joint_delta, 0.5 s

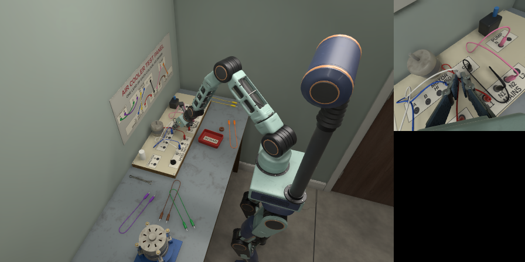R joints 30 51 7 107 14 -16 -18, 613 -257 69, 56 -25 -79, -41 -91 0, 11. Torso joints 428. Base. Camera 89 813 1245, 24 -65 -72, -95 -32 -2

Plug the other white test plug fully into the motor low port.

R517527519512477438506495
